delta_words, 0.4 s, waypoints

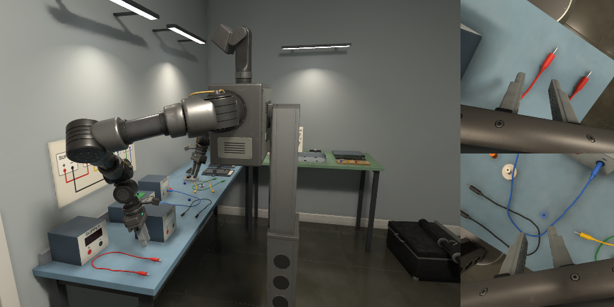R -213 467 1517, -29 94 -18, -51 1 86, 30. L -327 552 940, 25 97 2, 9 0 -100, 35. Base. Camera 630, 0 22 97, 100 1 0

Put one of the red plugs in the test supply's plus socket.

R left 1 down 1 tipaway 0 L right 24 down 11 near 16 cw 23 tipright 2 close 3 B500500500
